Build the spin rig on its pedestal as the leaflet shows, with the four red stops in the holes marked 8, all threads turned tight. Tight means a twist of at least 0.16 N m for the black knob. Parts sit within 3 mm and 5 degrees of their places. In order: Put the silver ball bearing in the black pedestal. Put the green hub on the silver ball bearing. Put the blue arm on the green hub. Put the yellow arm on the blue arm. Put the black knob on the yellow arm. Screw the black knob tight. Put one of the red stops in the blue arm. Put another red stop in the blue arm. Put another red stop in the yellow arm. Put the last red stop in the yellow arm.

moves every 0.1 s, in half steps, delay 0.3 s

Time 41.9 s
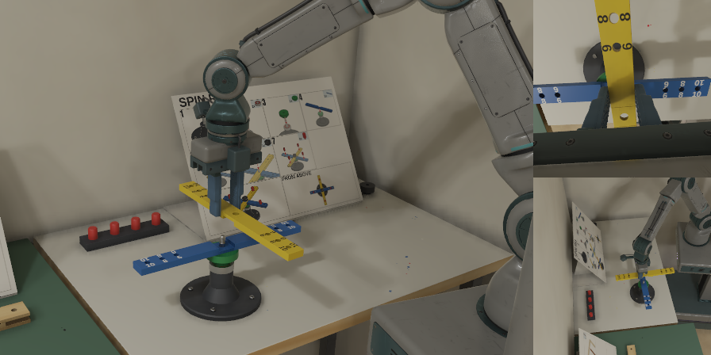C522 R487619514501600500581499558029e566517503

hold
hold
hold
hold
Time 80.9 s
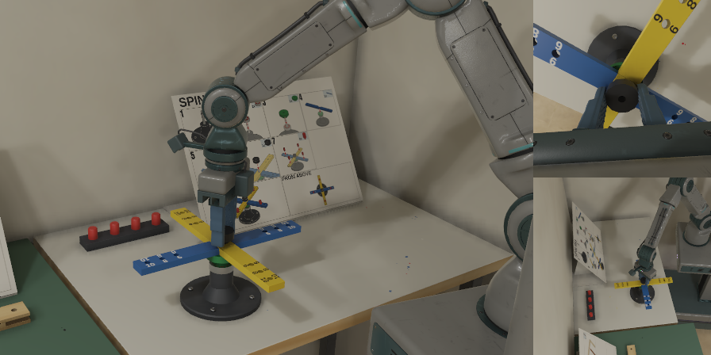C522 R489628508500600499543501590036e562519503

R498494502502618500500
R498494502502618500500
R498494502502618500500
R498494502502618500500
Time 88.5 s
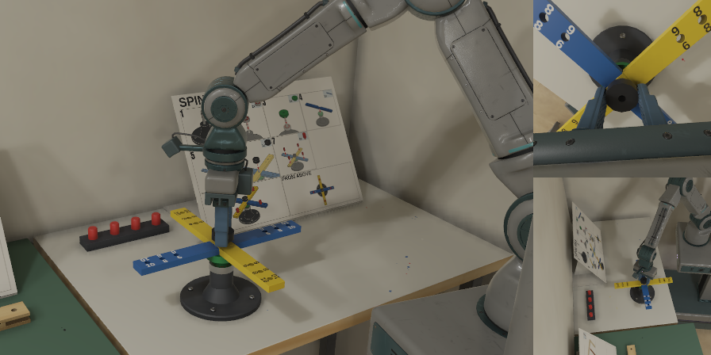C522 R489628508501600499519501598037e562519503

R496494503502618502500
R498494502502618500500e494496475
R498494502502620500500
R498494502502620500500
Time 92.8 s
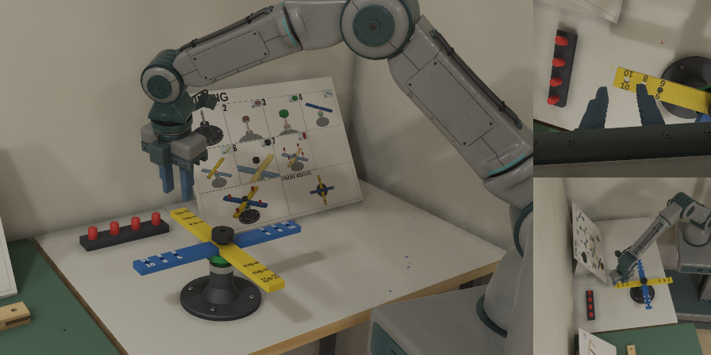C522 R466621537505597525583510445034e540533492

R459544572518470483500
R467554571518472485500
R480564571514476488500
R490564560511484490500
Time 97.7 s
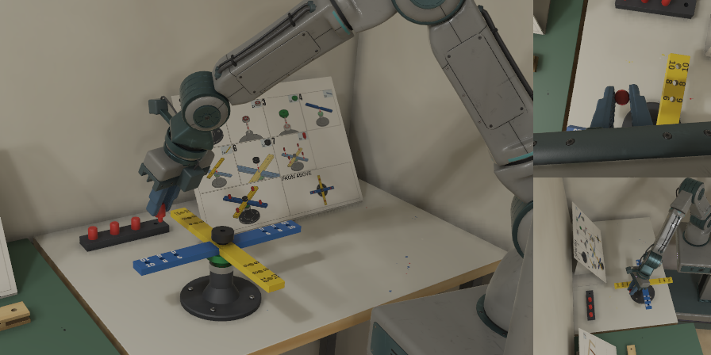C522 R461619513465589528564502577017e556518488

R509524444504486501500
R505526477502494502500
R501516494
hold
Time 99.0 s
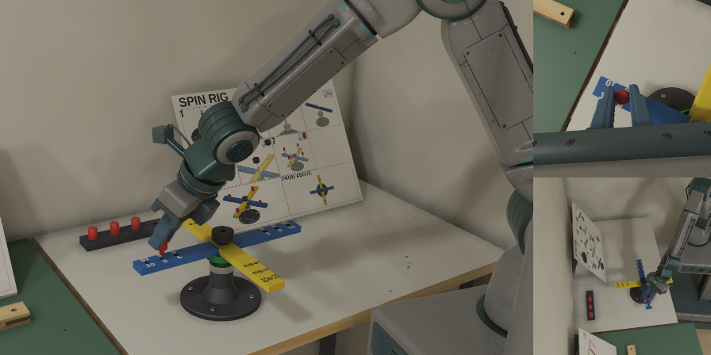C522 R464623492455586522544500590017e559515479

R502510500
R502510500
R500508500
R500506500
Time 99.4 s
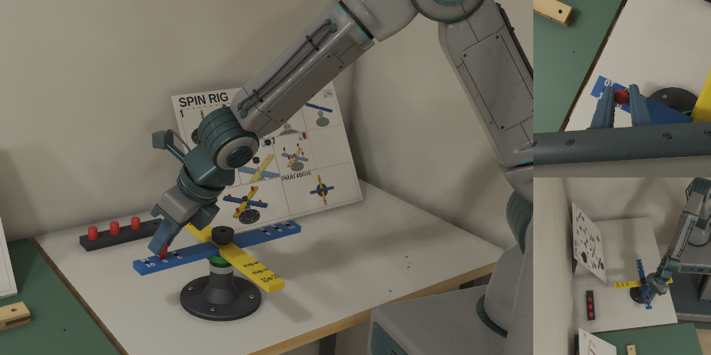C522 R464625493455586522544500590017e558516478

hold
hold
hold
R500500500500500500517
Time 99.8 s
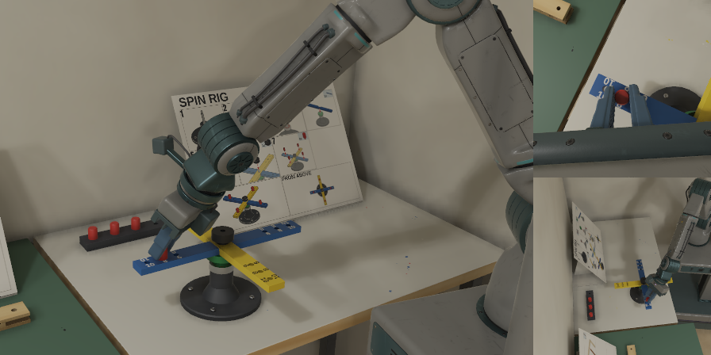C522 R464627492455587522544500590017e557517478

hold
hold
hold
R504490501
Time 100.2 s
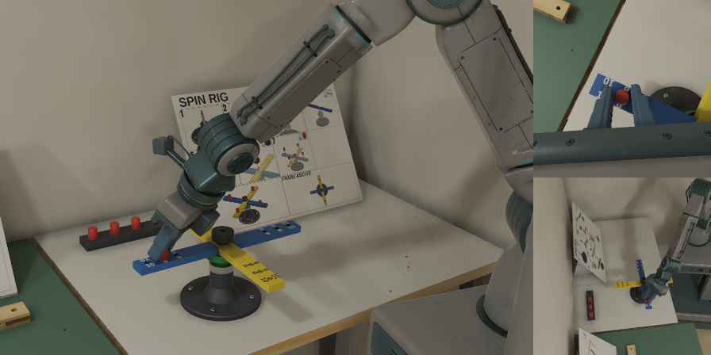C522 R464627492455587522544500590033e557517478

R514470500
R515460524500498498500
R507466564499496496500
R490484600499492492500
R479498614497490490500
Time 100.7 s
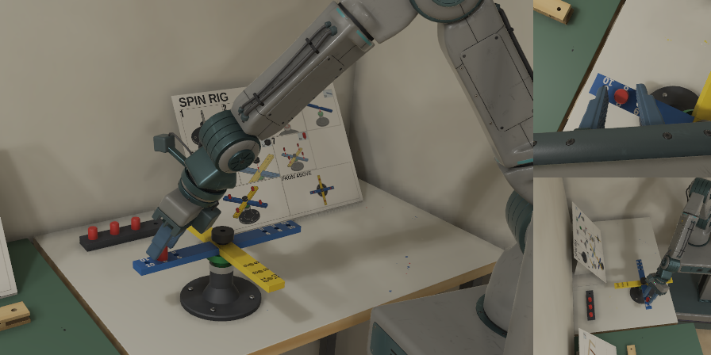C522 R465625493455586522544500590034e559515478

R475506614497488490500
R473510615497488490500
R473512613497488490500
R473512613497488492500e484554593
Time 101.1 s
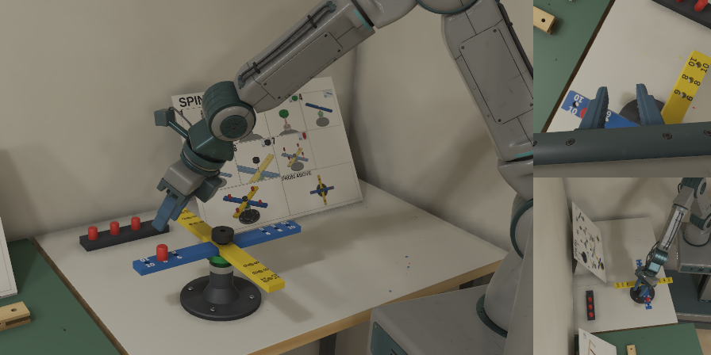C522 R464620509458589519540499592034e561516491

R473514613497488492500e484562589
R471516613497488492500e479568584
R468524607497488492500e472578575
R466536604497488492500e463590568
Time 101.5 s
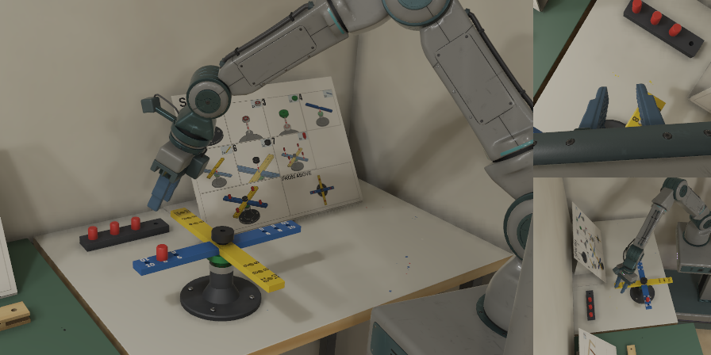C522 R459622532462592514532499595034e557525510

R464556590497490492500e455602555
R461574570499490494500e451606541
R466578543499492496500
R473566522
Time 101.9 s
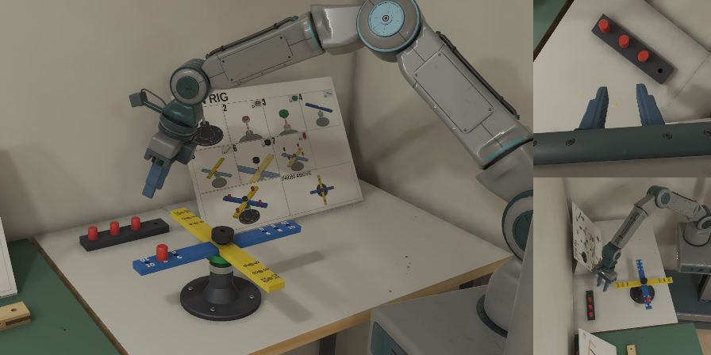C522 R452627554467594508524500597034e552541526

R485542508
R494518501
R498502500
hold
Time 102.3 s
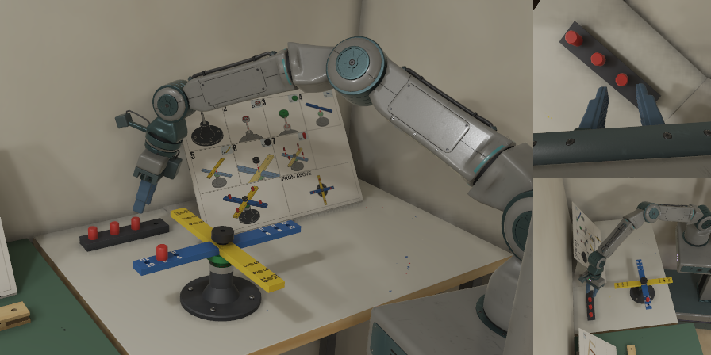C522 R446642565470595505519500598034e543560532

hold
R492514499
R486528500
R484536500
R490528503
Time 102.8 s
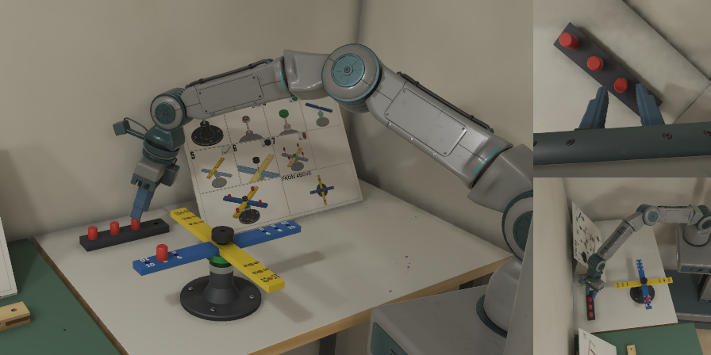C522 R445644565470595506519500598034e542562532

R496516503
R498506500
hold
R502500500500500500466
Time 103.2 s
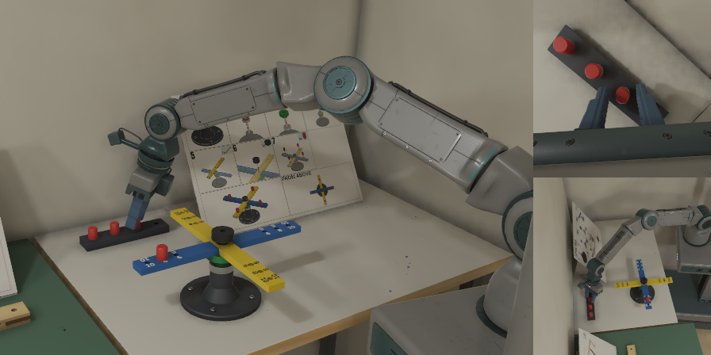C522 R442650565470595506519500598034e539568532

hold
R500500500
hold
R500496500
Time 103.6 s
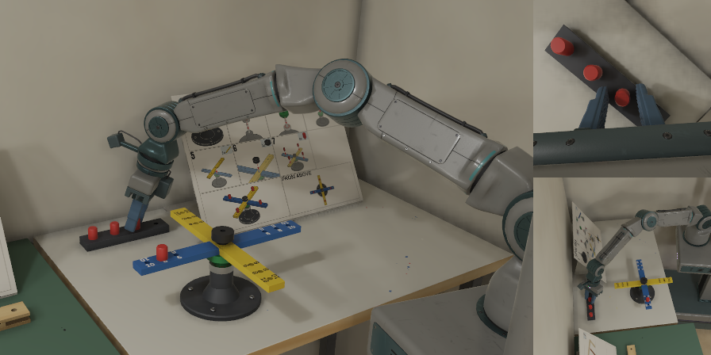C522 R442651565470595506519500598022e539568531

R502476500
R502450500
R509420495
R518400487
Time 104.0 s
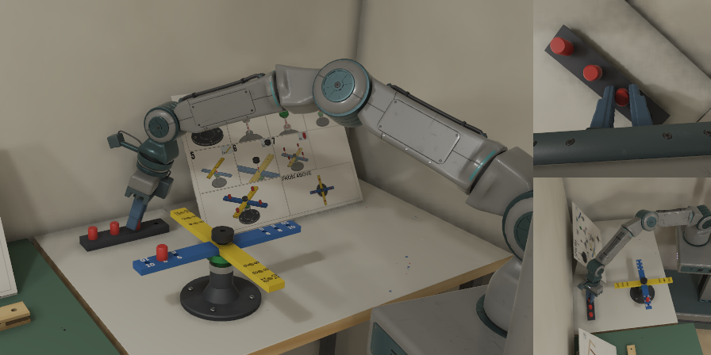C522 R442651565470595506519500598017e539568531

R539394476
R556404466
R577426455
R588444448
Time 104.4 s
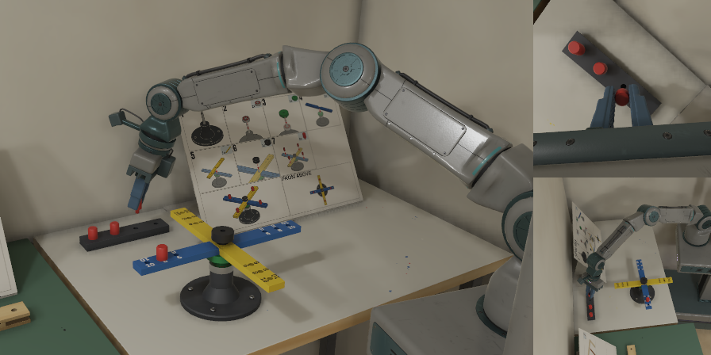C522 R444637564470595506519500598017e542559530

R597464442
R601476440
R602484438
R602482438
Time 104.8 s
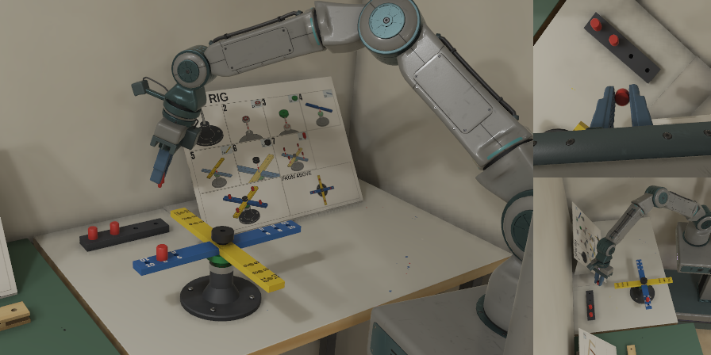C522 R458621556469595506519500598017e556538526

R602484438e578436453
R602484438e578442449
R602488438
R600496438
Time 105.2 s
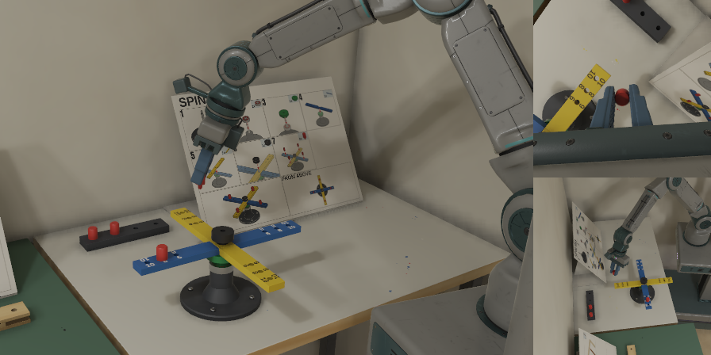C522 R478616544469595506519500598017e572521518

R595514441
R586534448
R556546466
R528546484
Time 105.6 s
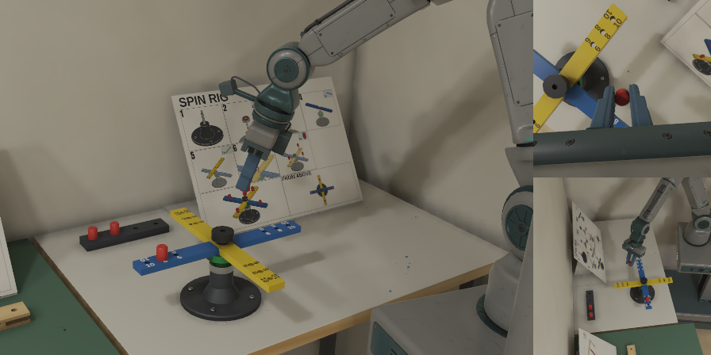C522 R498614531469595506519500598017e588510505

R507530495
hold
hold
hold
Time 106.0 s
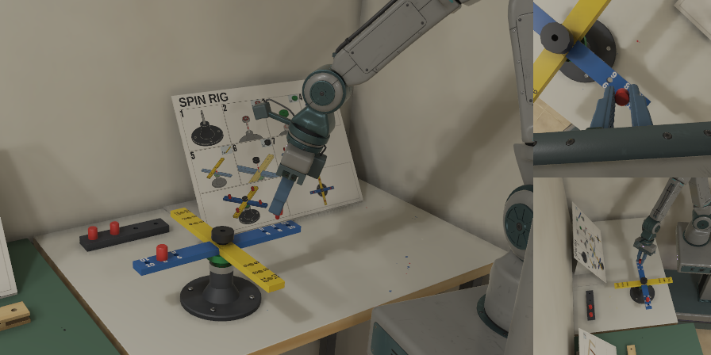C522 R511621524469595506519500598017e592507500

hold
R498502500
R498504502
R498506502
R500506502
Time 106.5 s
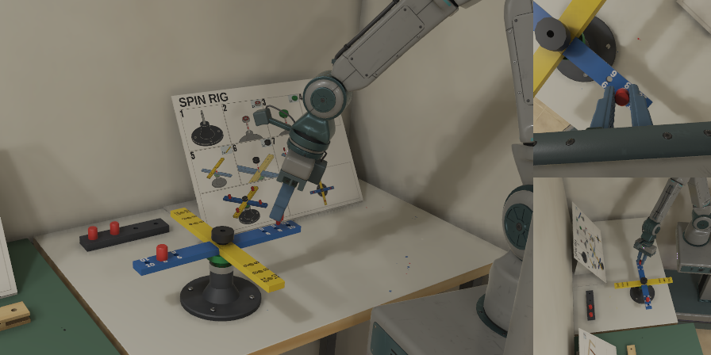C522 R511623524469595506519500598017e591507500

R500508500
R500510500
R500510500
R500508500
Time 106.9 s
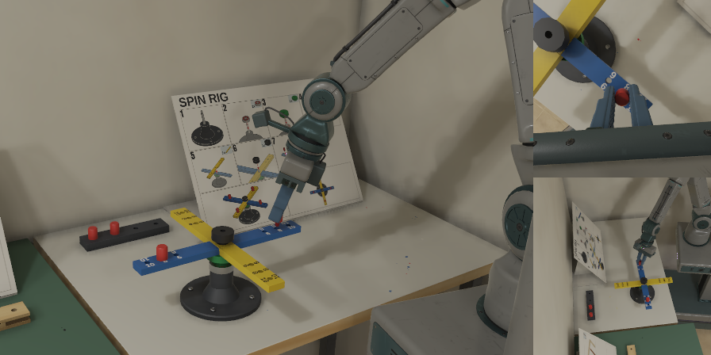C522 R510624524469595506518500598017e590508501

R500508500
R500508500
hold
hold
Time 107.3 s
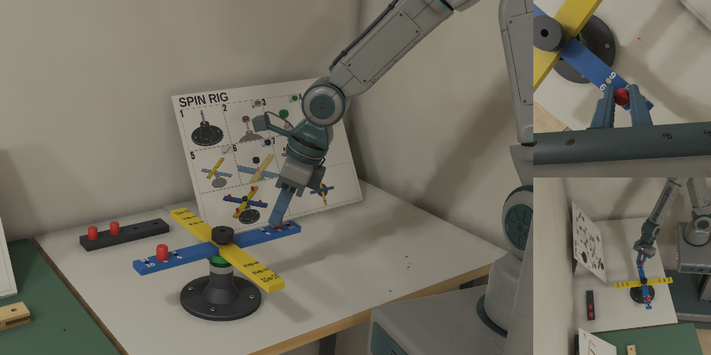C522 R510626524469595506519500598017e589508502

hold
R502500500500500500517
hold
hold
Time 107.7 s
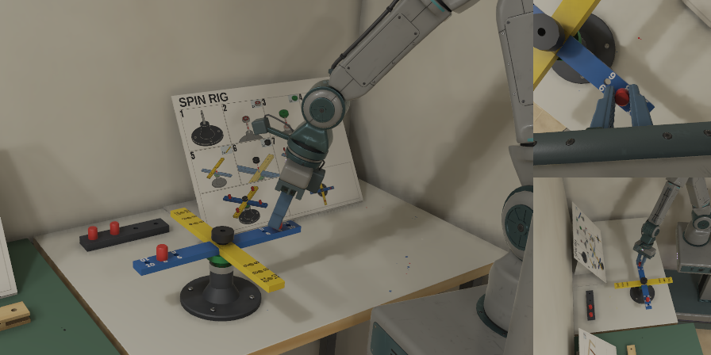C522 R510627524469595506519500598017e589508503

hold
R502488500
R504470499
R487460510
R453464527500500502500
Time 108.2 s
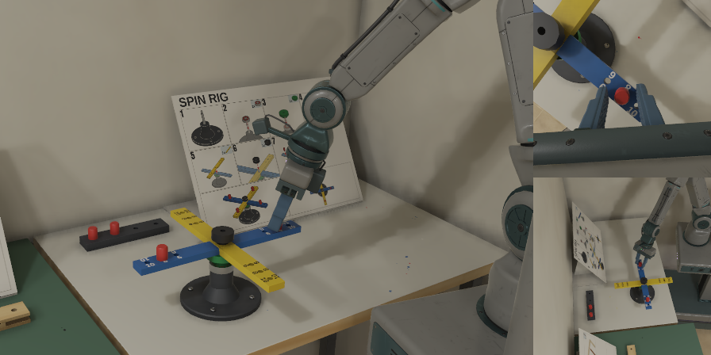C522 R511627524469595506519500598034e589508503

R421478543
R406492549501500504500
R402504548
R402510548501500504500
